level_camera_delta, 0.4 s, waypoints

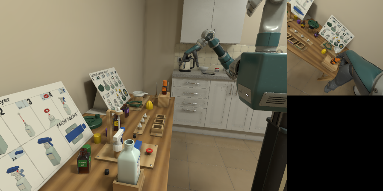R 313 97 1148, 0 100 0, -99 0 17, 72, tips 15 -12 123, 15 105 124, 6 44 74, -10 40 67, -21 38 61. Base. Camera 420, 1 27 96, 100 -3 0

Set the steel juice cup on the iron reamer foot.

R438583480469516499499t500500500i500500500m500500501r500500499l500500500
